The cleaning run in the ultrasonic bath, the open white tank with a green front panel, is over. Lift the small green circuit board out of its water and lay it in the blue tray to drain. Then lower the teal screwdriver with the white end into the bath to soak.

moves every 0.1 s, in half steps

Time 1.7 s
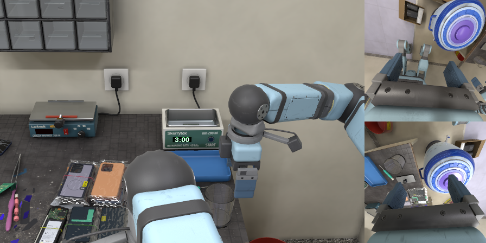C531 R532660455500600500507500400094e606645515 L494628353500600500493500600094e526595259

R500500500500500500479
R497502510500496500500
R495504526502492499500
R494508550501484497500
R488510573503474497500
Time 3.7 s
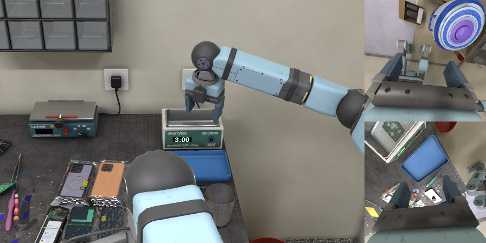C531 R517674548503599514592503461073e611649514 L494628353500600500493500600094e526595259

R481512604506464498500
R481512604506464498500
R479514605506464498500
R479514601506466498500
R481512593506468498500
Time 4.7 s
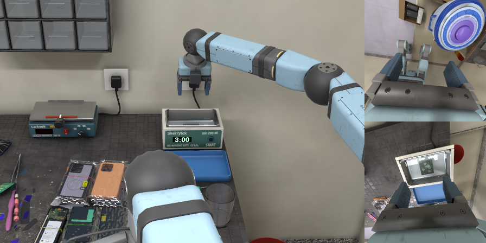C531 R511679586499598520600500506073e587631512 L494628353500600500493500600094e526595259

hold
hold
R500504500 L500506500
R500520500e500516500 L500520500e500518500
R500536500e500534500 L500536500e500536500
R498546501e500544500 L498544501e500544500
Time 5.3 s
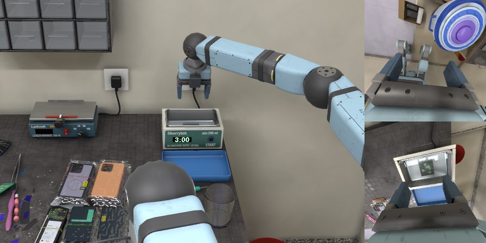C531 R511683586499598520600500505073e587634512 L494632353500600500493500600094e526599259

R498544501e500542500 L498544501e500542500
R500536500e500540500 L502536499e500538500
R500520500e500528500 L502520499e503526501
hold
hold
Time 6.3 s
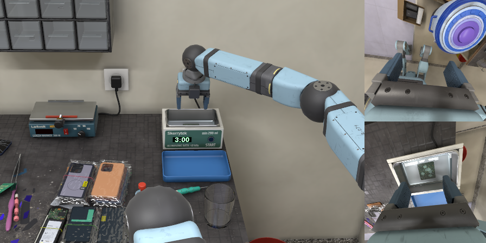C531 R511692587499598520600500506073e586643511 L494640353500600500493500600094e526607259

R501550508494498500500e472494494
R500564511494498500500e461500489
R502570510496498500500e459504488
R500564506e464506490
R501548504e474506493 L500500500
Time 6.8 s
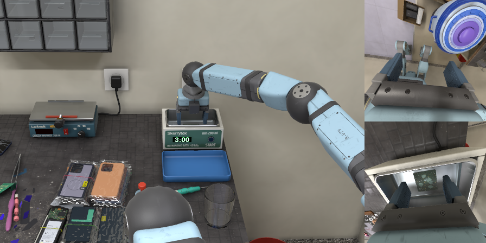C531 R511709589499599515600500508073e577643509 L494640353500600500493500600094e526607259

R501532504e483506494
R499516503e488508498
Re495500498
hold
hold
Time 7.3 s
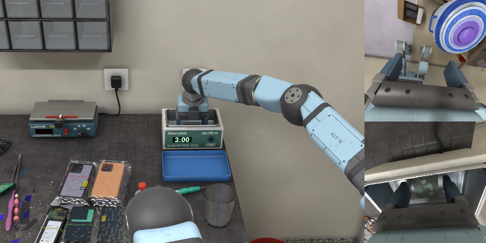C531 R511713589499599515600500508073e574643508 L494640353500600500493500600094e526607259

R500502500
R500506500
R500508500e492498497
R502512499e485494495
R500512500e484494493
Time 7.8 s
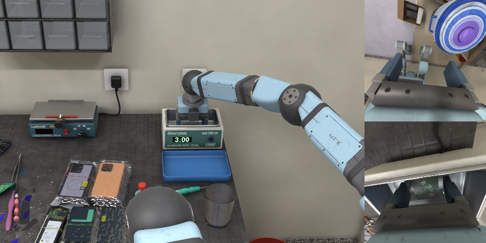C531 R511714589498599516600500508073e573643507 L494640353500600500493500600094e526607259

R500500500e506504504
hold
hold
hold
hold
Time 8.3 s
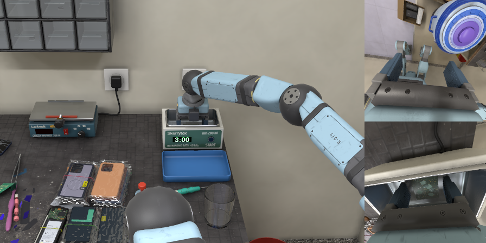C531 R511714589499599515600500508073e573643508 L494640353500600500493500600094e526607259

hold
R500500500500500500475
hold
hold
hold
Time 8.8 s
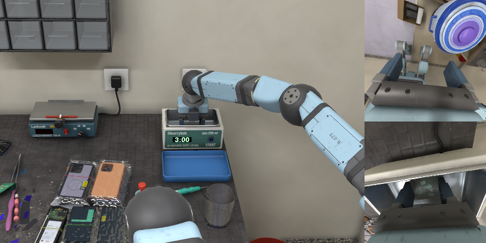C531 R511714589499599515600500508054e573643507 L494640353500600500493500600094e526607259

R500492500
R500476500
R500454500
R500434500
R500434500
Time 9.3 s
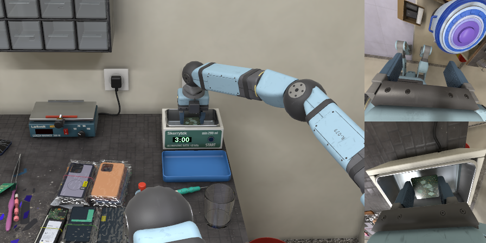C531 R511705589499599515600500508054e576639508 L494640353500600500493500600094e526607259

R502450499
R500470500
hold
R500498500
hold
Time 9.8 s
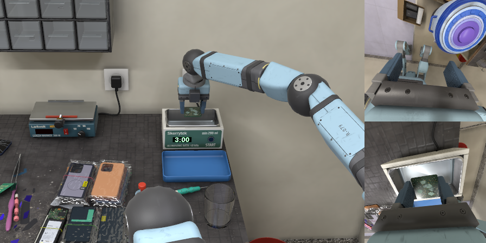C531 R511697589499599515600500508054e577636508 L494640353500600500493500600094e526607259

hold
hold
hold
hold
hold
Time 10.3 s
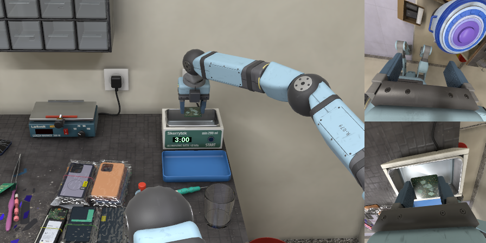C531 R511697589499599515600500508054e577636508 L494640353500600500493500600094e526607259

hold
R499500498
R500498485500504500500
R504496471500508500500
R506496455498510501500
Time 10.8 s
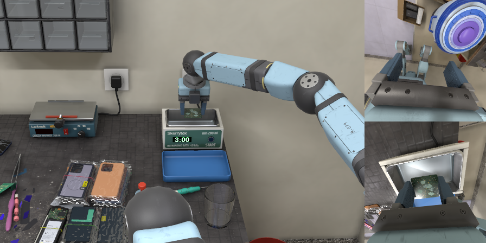C531 R511697586499599516600500505054e582635509 L494640353500600500493500600094e526607259

R504496445497512499500e567522519
R505496442499512498500e569556522
R505498436500514500500e568594521
R504498428498514501500e552624512
R503506426500518500500e537618501
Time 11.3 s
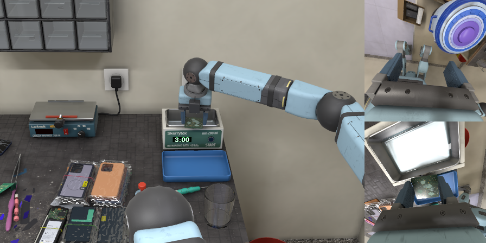C531 R512696571501599515600500494054e600655514 L494640353500600500493500600094e526607259

R508540432500522500500e526592496
R509572441499522498500e522578491
R507590452497522499500e516560492
R505590459497522499500
R504572466500518500500
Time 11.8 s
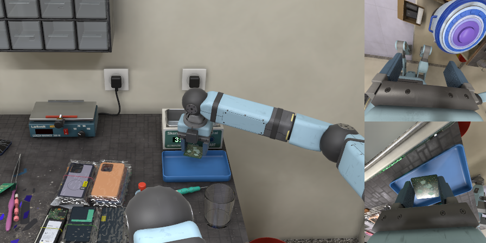C531 R514714553505599514596500472054e605675512 L494640353500600500493500600094e526607259

R503552475500512500500
R501536487500506500500
R500522496
hold
hold
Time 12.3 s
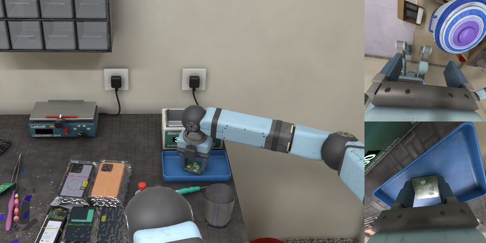C531 R514722550505599514594500466054e606679511 L494640353500600500493500600094e526607259

R500500500500500500512
hold
hold
hold
hold
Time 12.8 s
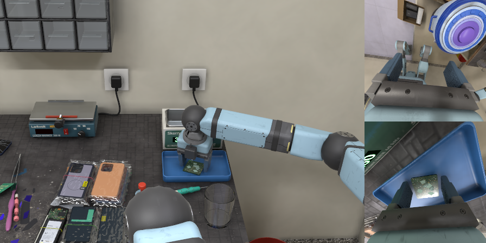C531 R514722550505599514594500466066e606679511 L494640353500600500493500600094e526607259

R500490500
R499480498498502501500
R497474488496512501500
R496472480493522503470
R496474474491528506500
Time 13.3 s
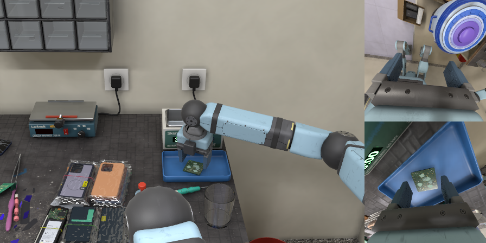C531 R514717548505599511591500458066e606679511 L494640353500600500493500600094e526607259

R496476467490532506500
R494480464490532506500
R492486462490532506500
R492492462490534508500
R492498458493532509500
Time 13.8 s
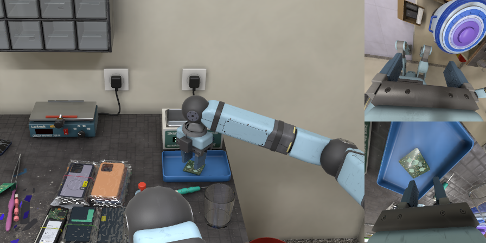C531 R512712538500600501573501432036e606684510 L494640353500600500493500600094e526607259

R492500458493532509500
R492500458490532508500
R492504458490532508500
R491508461493532509500
R492512464494532511500
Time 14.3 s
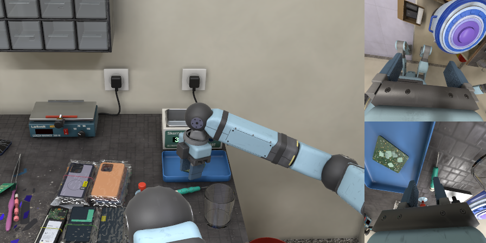C531 R509713526490599495549500413036e607695506 L494640353500600500493500600094e526607259

R493514471495528509500
R494514479496522506500
R496512484498514505500
R499508492499508503500
hold
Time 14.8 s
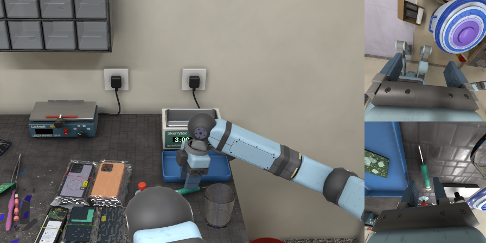C531 R508716521484598494532500405036e609702503 L494640353500600500493500600094e526607259

hold
R500508496501500502500
R502518493
R500526496
R500530500500498500500
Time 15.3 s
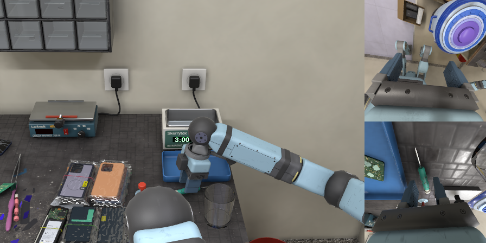C531 R508720520483598495531500405036e610703502 L494640353500600500493500600094e526607259

R500524500
R500514500
hold
hold
R500500500500500500473
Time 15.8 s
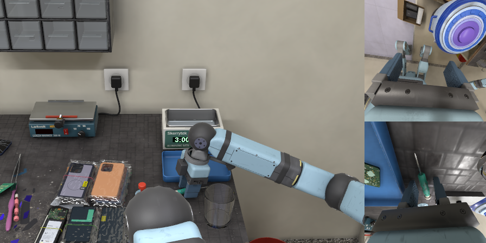C531 R508723520483598494532500405036e610705501 L494640353500600500493500600094e526607259

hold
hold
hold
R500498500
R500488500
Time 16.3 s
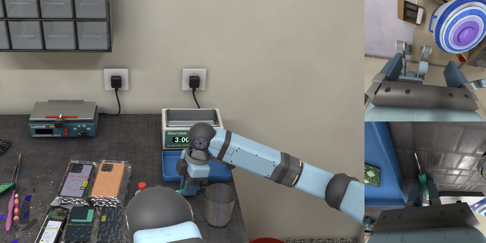C531 R508723520483598494532500405016e610705501 L494640353500600500493500600094e526607259

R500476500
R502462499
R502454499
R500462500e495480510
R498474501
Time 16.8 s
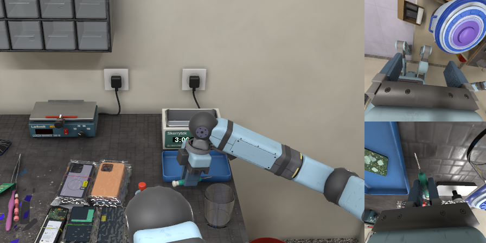C531 R508714520483598494532500405017e609701503 L494640353500600500493500600094e526607259

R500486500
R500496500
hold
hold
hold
